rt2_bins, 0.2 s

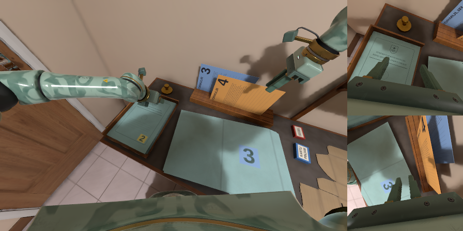R 465 -375 290, 14 23 -96, 86 -51 0, 19. L 551 73 157, 53 -23 -82, -37 -93 1, 80. Base. Head -3 54. Camera 151 -3 573, 58 -3 -81, -5 -100 0

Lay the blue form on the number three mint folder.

0 128 128 128 128 128 128 211 128 128 128 128 128 128 71 134 129 130 128 128
